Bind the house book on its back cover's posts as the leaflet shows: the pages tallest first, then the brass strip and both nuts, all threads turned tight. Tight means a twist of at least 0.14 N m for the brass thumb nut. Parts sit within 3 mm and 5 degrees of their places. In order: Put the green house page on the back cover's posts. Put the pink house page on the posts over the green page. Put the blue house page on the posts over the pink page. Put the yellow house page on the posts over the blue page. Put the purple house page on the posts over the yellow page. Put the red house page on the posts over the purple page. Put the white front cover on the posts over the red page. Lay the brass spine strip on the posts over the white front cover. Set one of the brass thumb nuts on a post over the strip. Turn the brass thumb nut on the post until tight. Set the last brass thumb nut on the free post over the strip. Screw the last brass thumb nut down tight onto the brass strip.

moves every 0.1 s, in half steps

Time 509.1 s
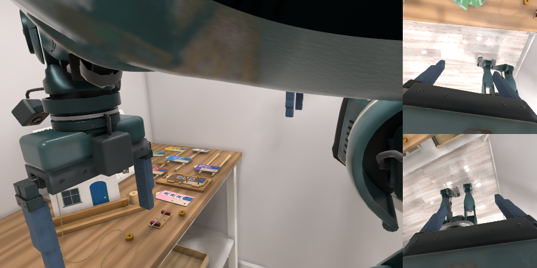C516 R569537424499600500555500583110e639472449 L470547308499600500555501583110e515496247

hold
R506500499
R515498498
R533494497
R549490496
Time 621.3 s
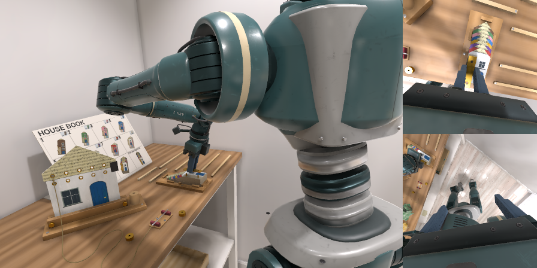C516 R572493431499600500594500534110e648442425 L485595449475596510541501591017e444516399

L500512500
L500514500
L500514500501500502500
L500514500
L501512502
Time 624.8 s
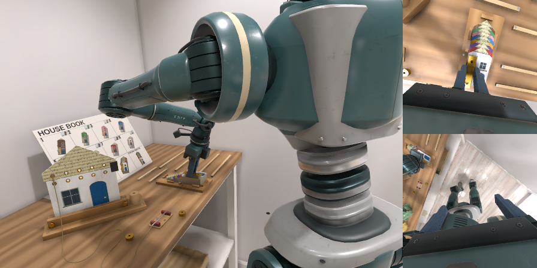C516 R572493431499600500594500534110e648442425 L484599449474596511542501591017e445518400

L498504501
L498508501
L500508500
hold
hold
L500500500
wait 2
L500502500
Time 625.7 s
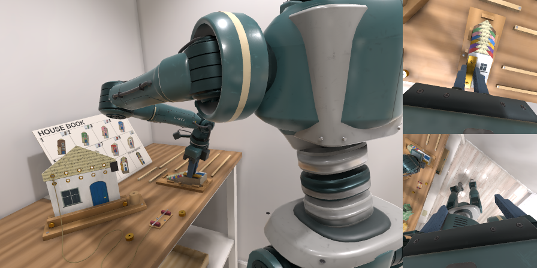C516 R572493431499600500594500534110e648442425 L484600449474596511542501591017e445519400

L500506500500500500511
hold
hold
hold
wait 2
L500492500
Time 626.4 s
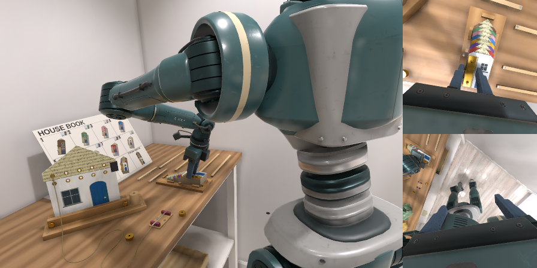C516 R573493431499600500594500534110e648442425 L484601449474596511542501591028e445519400

L499480498500500500508
L498472489499500498500
L496474474498500497500
L493488450496500493500
L492504428495500487500
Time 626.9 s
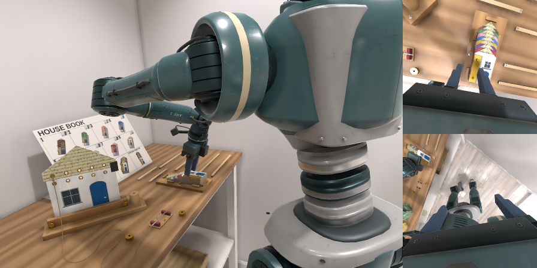C516 R573493431499600500594501534110e648442425 L483595444477597510542501591036e441516395

L490516410492500484500
L491518403492502484500
L491520400492502484500e465494418
L490518401492502484500
L490516410491500485500
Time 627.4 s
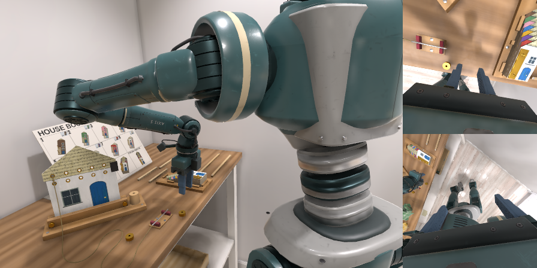C516 R572493431499600500594501534110e648442425 L481600418492600504543500590036e431515374

L492514421492500486500
L495510445495500491500
L497506467497500495500
L498504485
hold
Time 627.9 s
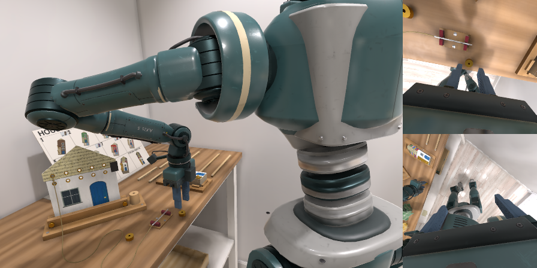C516 R573493431499600500594501534110e648442425 L480602405500600500543500590036e429515361

L500500500
hold
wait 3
L498508501
L497520499
L497534499499502498500
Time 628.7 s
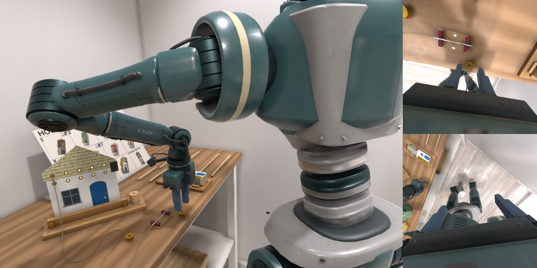C516 R573493431499600500594500534110e648442425 L479605404500600500543500590036e429515362

L499540498
L499534498
L500524500
hold
L500504500
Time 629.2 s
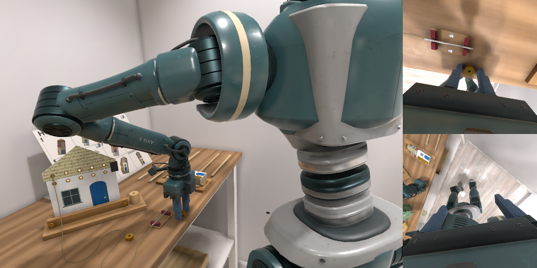C516 R573493431499600500594500534110e647442425 L479611404500600500543500590036e430519363

hold
L500500500500500500478
hold
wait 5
L500500500500500500490
hold
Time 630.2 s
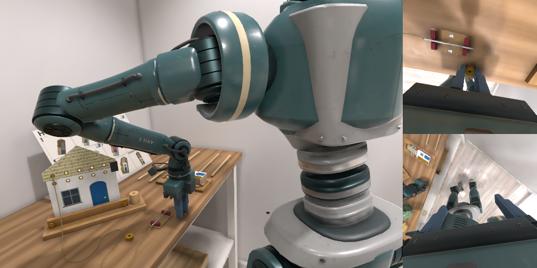C516 R572493431499600500594500534110e648442425 L479611404500600500543500590021e430519363

hold
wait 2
L500488500
L499472498
L499448498500498500500
L498432501500494500500
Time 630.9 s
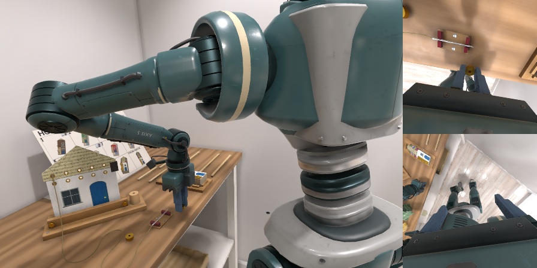C516 R572493431499600500594500534110e648442425 L479603404500600500542500591021e429516361

L502436508500478500500
L504454514500460500500e498484504
L507476524500440500500e502494522
L510492532500424500500e504506530
L512500535500414500500e506514534
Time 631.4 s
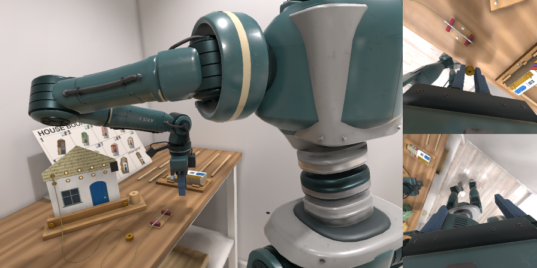C516 R572493431499600500594500534110e648442425 L481595410500600499493501600021e429513363

L512502535502410499500e508514533
L511500538502408499500e507512531
L511500538502408499500e510514532
L512500535502410499500e510516529
L510500536503410501500e510514529
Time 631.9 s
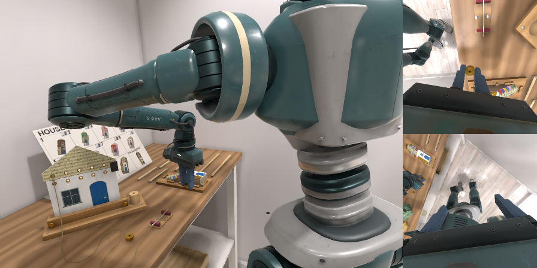C516 R572493431499600500594500534110e648442425 L484595420500600500420500560021e431517372

L511500538502408499500
L512500535500408500500
L512500535500408500500
L511500538502408499500
L511500538502408499500e514514527
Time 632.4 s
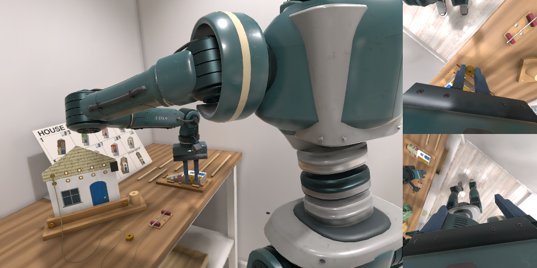C516 R572493431499600500594500534110e648442425 L487595430500600500402500479021e435522379

L510500536502408499500e515510528
L512500535500410500500
L512500535500408500500
L510500536500408500500
L510500536502410499500
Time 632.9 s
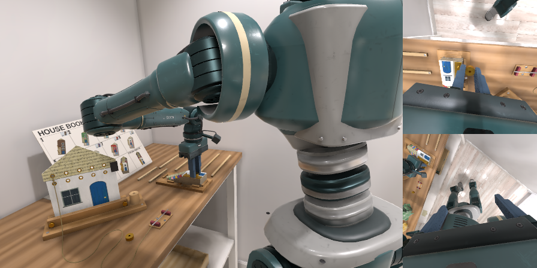C516 R573493431499600500594500534110e648442425 L489595440500600500451500413021e439526386

L511502533502416499500
L509500530500424500500
L506500522500448500500
L505500513501468502500
L501500506501484502500e501496506
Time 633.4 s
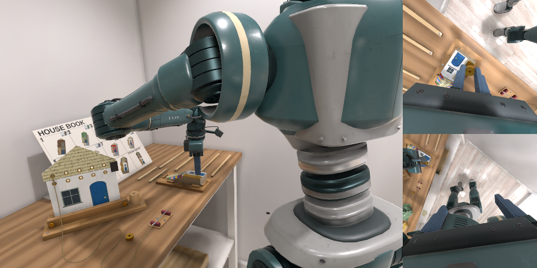C516 R572493431499600500594500534110e648442425 L491596446500600500501500400021e443530391

hold
hold
L502500499499500498500
hold
L500500500
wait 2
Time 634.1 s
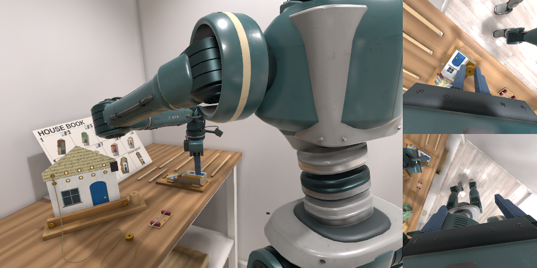C516 R572493431499600500594500534110e647442425 L491596446500600500502500400021e443529391

L498506501
L497510502501498502500
L498514501
L500514500
L500514500
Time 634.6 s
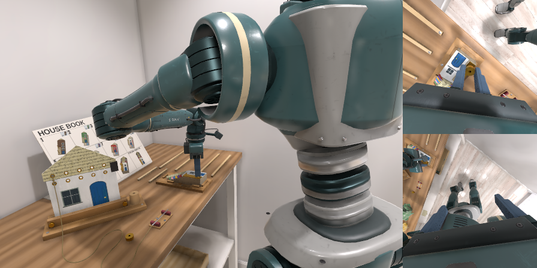C516 R572493431499600500594500534110e647442425 L491598446500600500503500400021e443530391

L500510500
L500506500
hold
hold
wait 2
L500504500500544500500
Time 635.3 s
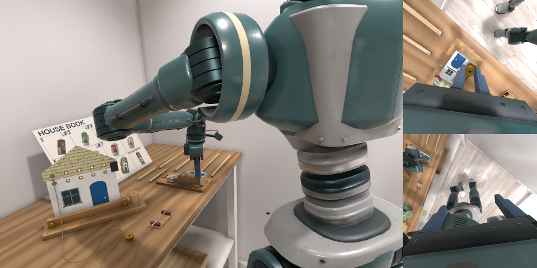C516 R573493431499600500594500534110e647442425 L491599446500600500499500400021e444531391

L500504500500590500500
L500504500500608500500
L500504500498608501500
L500504500498608501500
L500504500498610501500e498480508
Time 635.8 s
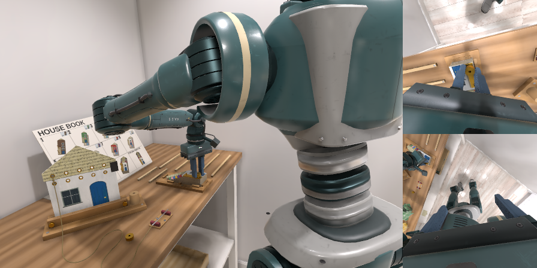C516 R573493431499600500594500534110e648442425 L491599446500600500417500445021e443527392

L500504500498612501500
L499504498498610501500
L499504498498608501500
L499504498498610501500
L499504498498610501500
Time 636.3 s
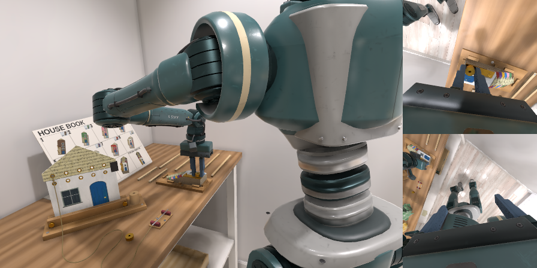C516 R573493431499600500594500534110e648442425 L491599446500600500409500541021e443523394

L499504498498610501500e501482509
L499504498498610501500
L499504498498610501500
L497504499499610503500
L497504499499610503500
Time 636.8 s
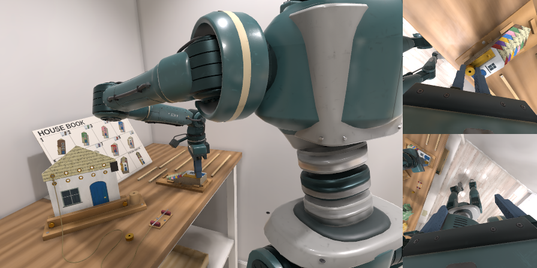C516 R573493431499600500594501534110e648442425 L491599446500600500485500599021e443519396

L497504499498610501500
L497504499498610501500
L497504499498610501500e503486510
L497504499498610501500
L497504499498608501500
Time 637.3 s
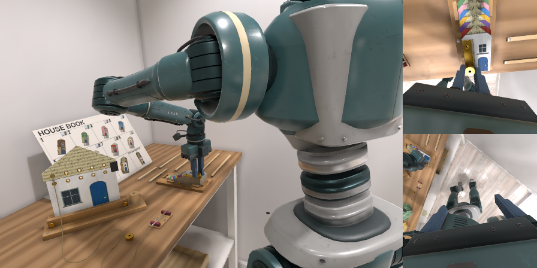C516 R573493431499600500594501534110e648442425 L491599446501600500576499565021e443516397

L497504499499610503500
L497504499499610503500
L497504499498610504500e503482510
L497504499497608502500
L497504499498602501500
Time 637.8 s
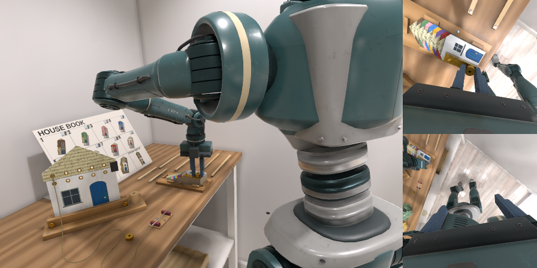C516 R573493431499600500594501534110e647442425 L491599446501600500596499472021e443512399

L497504499498566501500
L499504498499524503510
L499504498501504502507
hold
L500500500
hold
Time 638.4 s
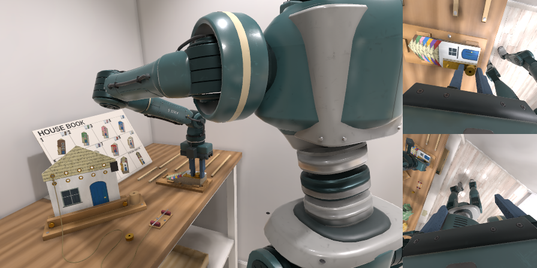C516 R573493431499600500594500534110e647442425 L491600446500600501589500454028e443512399

hold
L500500500500456500500
L500500500500414500500
L500500500500396500500
L500500500502394499500
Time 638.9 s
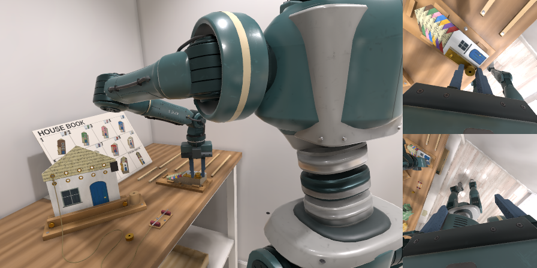C516 R572493431499600500594500534110e648442425 L491600446500600500599500512028e443514399

L498500501502396499500e498504497
L500500500502394499500
L501500502502394499500
L500500500502394499500
L500500500500396500500
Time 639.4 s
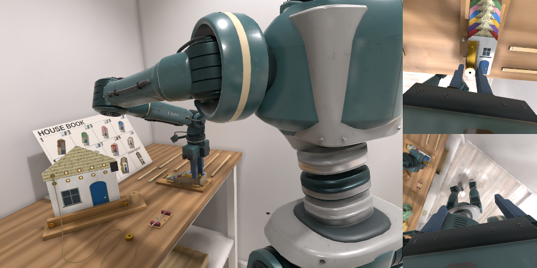C516 R573493431499600500594501534110e648442425 L491600446500600500545500589028e443516397

L500500500500396500500
L500500500502394499500
L500500500502394499500
L500500500502394499500e500508496
L500500500500396500500
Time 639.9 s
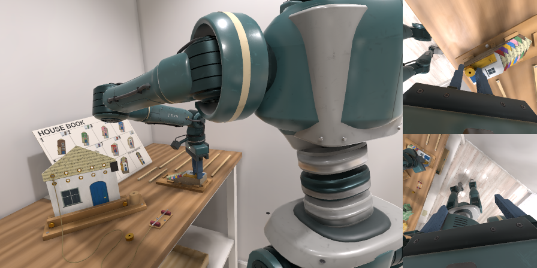C516 R572493431499600500594501534110e647442425 L491600446500600500450500587028e443520395

L500500500500394500500
L500500500502396499500
L500500500502394499500
L500500500500394500500
L500502500500394500500
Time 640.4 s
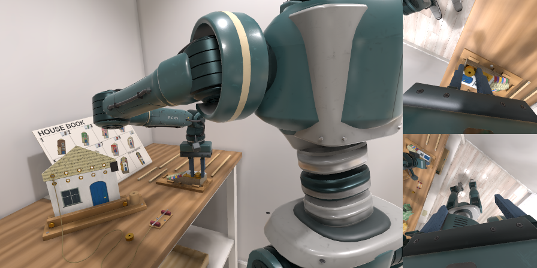C516 R572493431499600500594500534110e647442425 L491600446500600500400500507028e443524394

L501500502503394501500e501508497
L500500500500396500500
L500498500500394500500
L500500500500394500500
L500500500502396499500
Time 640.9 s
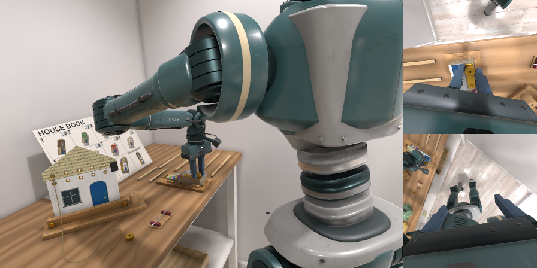C516 R573493431499600500594501534110e648442425 L491600446500600500439500421028e443527392

L500500500502396499500
L500500500500394500500
L502502499500394500500e502512496
L500500500502402499500
L500500500500438500500
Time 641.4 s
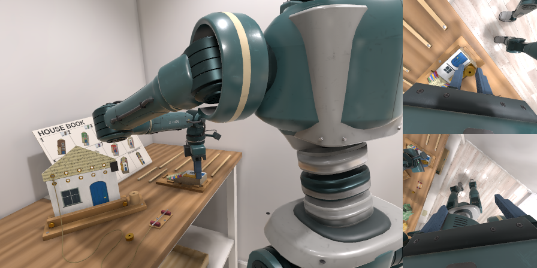C516 R573493431499600500594501534110e648442425 L491600446500600500526500403028e444532390

L500500500500478500500
hold
L500500500500500500486
hold
hold
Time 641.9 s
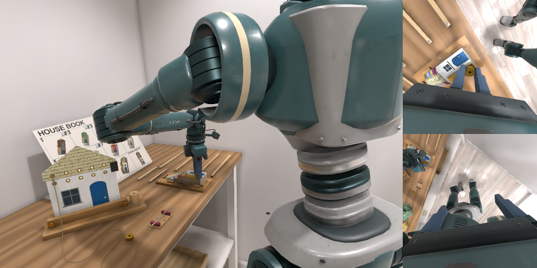C516 R572493431499600500594500534110e647442425 L491600446500600500530500405021e444532390

hold
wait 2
L500500500500508500490
L500500500500544500500
L500500500500582500500
L500500500498602501500
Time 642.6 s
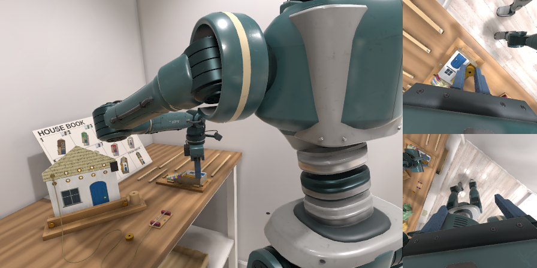C516 R573493431499600500594500534110e647442425 L491600446500600500499500400021e443531391

L500500500498606501500
L500500500498606501500
L500502500500606500500e498480508
L500502500500606500500
L500500500498606501500
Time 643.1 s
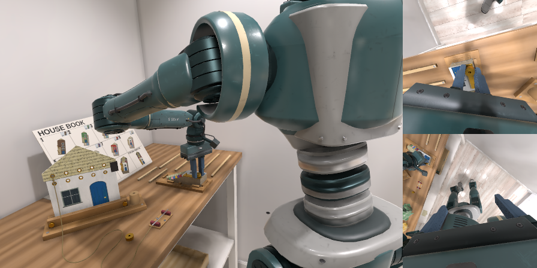C516 R572493431499600501594500534110e647442425 L491600446501600500416501445021e443526393

L500500500499606503500
L500500500499606503500
L500500500500606500500
L498500501498606501500
L500500500498604501500e499478510
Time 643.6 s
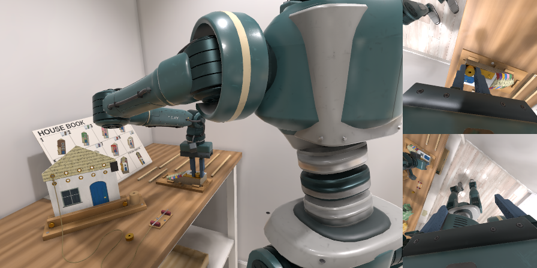C516 R572493431499600500594500534110e647442425 L491600446500600500408500539021e443523394

L500500500499606503500
L500500500500606500500
L500500500500606500500
L500500500498606501500
L500500500498606501500
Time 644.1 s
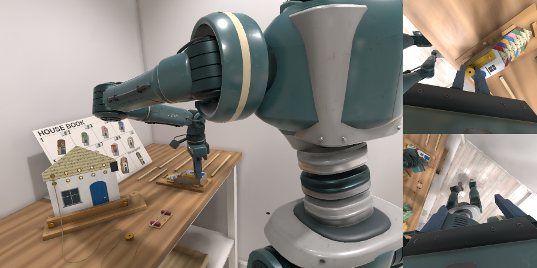C516 R572493431499600500594500534110e648442425 L491600446500600500481500598021e443519396

L499500498500606500500
L499500498500606500500
L500500500498608501500e503484510
L500500500498604501500
L500500500498606501500
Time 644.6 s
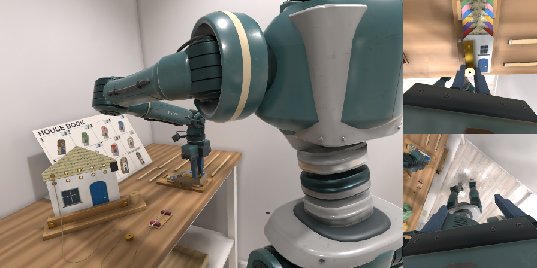C516 R572493431499600500594500534110e647442425 L491600446500600500564500576021e443515397

L500502500498606501500
L500502500499606503500
L500500500499604503500
L500500500498606501500e501484506
L500500500498600501500
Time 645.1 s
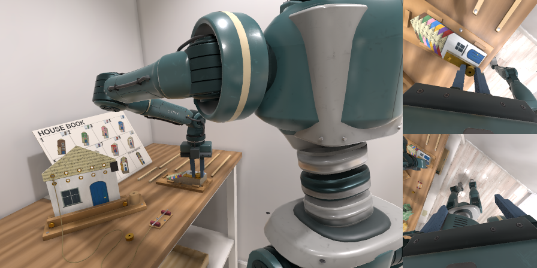C516 R573493431499600500594500534110e647442425 L491600446500600500598500479021e443513399

L500500500498562501500
L500500500500524500510
L500500500501504502507
hold
L500500500
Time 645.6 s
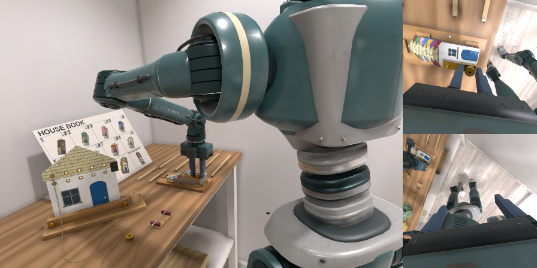C516 R572493431499600500594500534110e647442425 L491600446500600500588500453028e444512399

hold
hold
L500500500500456500500
L500500500502412499500
L500502500502396499500
L500502500502396499500e497506495
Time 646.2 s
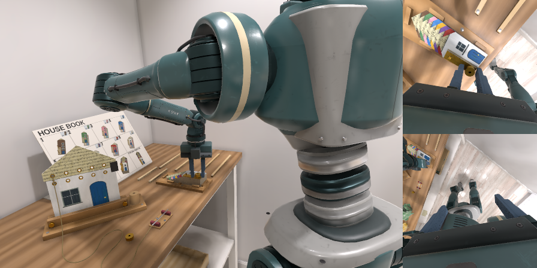C516 R572493431499600500594500534110e647442425 L491600446500600500600500502028e443514398

L498500501502394499500
L500500500500394500500
L500500500500394500500
L500500500502396499500
L500500500502394499500
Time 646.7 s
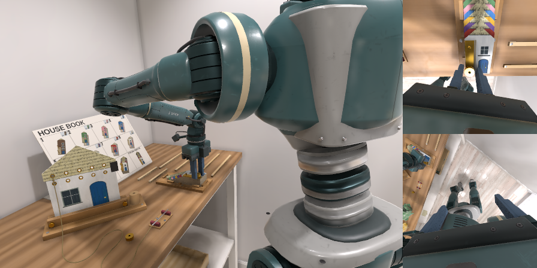C516 R573493431499600500594501534110e647442425 L491600446500600500554500584028e443517397

L500500500502394499500
L501500502502394499500e501508497
L500500500502396499500
L500498500502394499500
L500500500500394500500
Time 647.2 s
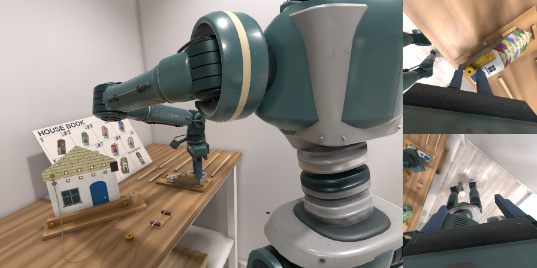C516 R573493431499600500594501534110e647442425 L491600446500600500460500591028e443520395

L500500500500394500500
L500500500502394499500
L500500500502396499500e500510496
L500500500500394500500
L500500500500396500500
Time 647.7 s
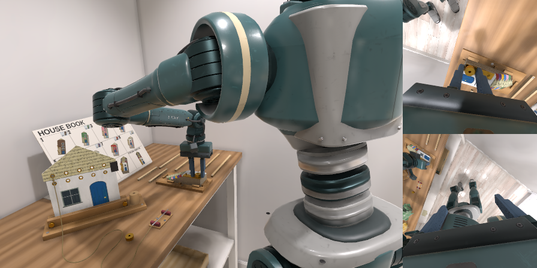C516 R572493431499600500594500534110e648442425 L491600446500600500404500527028e443523394

L500500500502394499500
L500500500502394499500
L500500500500394500500
L500500500500394500500e503510498
L500500500500396500500
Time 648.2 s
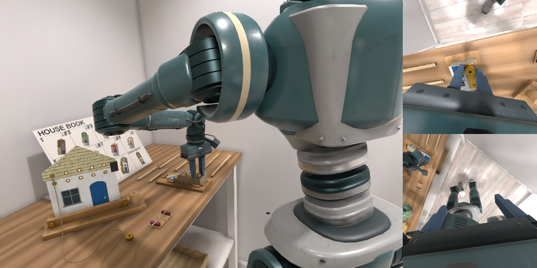C516 R572493431499600500594501534110e647442425 L491600446500600500431500427028e443527392

L500500500500396500500
L500502500502394499500
L501500502502394499500
L500500500500402500500
L500500500500438500500e502506499
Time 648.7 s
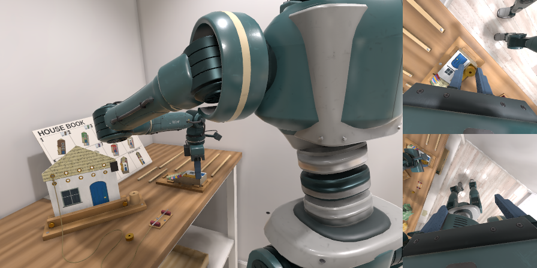C516 R572493431499600500594500534110e647442425 L491600446500600500520500402028e444532390

hold
L500500500500496500500
L500500500500500500486
hold
L500500500
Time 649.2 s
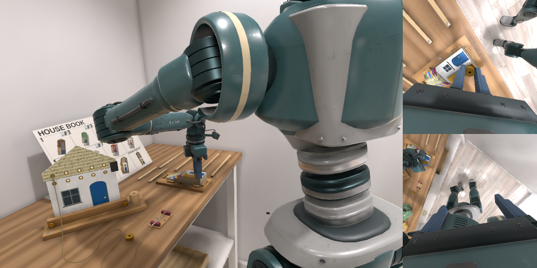C516 R573493431499600500594501534110e648442425 L491600446500600500530500405021e444532390

hold
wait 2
L500500500500508500490
L500500500500544500500
L500500500498582501500
L500500500498600501500
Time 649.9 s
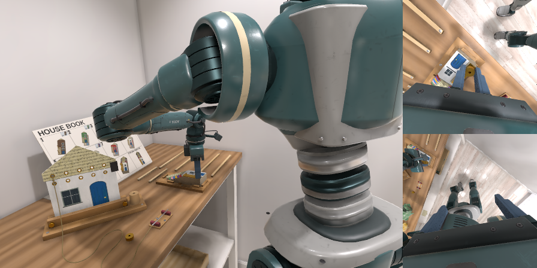C516 R572493431499600500594500534110e648442425 L491600446500600500508500400021e444531391

L500500500500604500500
L500500500500606500500e495478508
L500500500498606501500
L500500500499606503500
L500502500501606502500
